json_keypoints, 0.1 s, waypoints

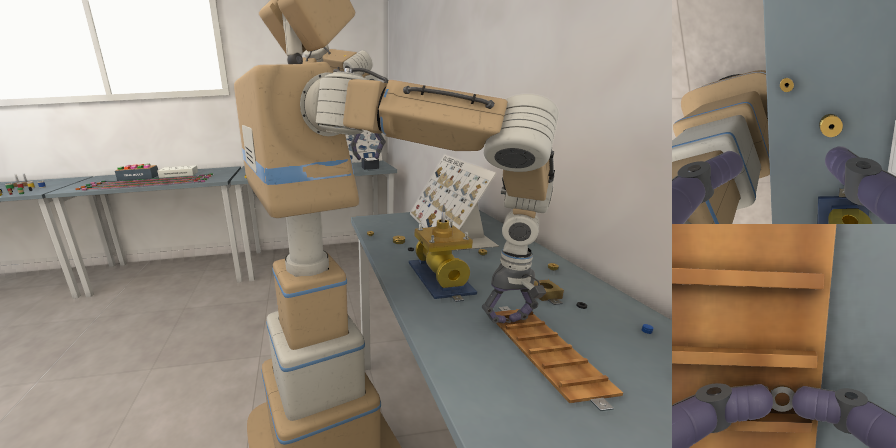R 364 -394 7, 0 0 -100, -97 25 0, 10, tips 0 -14 130, 0 12 131. L 327 249 316, 0 0 -100, 97 -23 0, 50, tips 0 33 146, 0 -33 147. Base. Camera -219 -879 504, 32 89 -34, 93 -36 -5
{"right": {"points": [364.4, -393.4, 127.3, 378.5, -397.4, 7.3, 349.5, -389.8, 7.3], "thumb": [0.0, -14.3, 129.8], "index": [0.0, 12.3, 130.8]}, "left": {"points": [326.6, 249.2, 436.3, 360.6, 241.4, 316.3, 292.7, 257.1, 316.3], "thumb": [0.0, 33.4, 146.1], "index": [0.0, -32.9, 146.6]}, "base": [0.0, 0.0, 0.000]}

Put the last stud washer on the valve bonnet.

{"right": {"points": [366.6, -383.8, 157.0, 375.9, -386.6, 37.0, 356.5, -381.5, 37.0], "thumb": [0.0, -8.8, 126.8], "index": [0.0, 4.3, 126.0]}, "left": {"points": [326.7, 249.0, 436.5, 360.4, 240.8, 316.4, 292.6, 256.5, 316.5], "thumb": [0.0, 33.4, 145.7], "index": [0.0, -33.4, 146.8]}, "base": [0.0, 0.2, 0.000]}
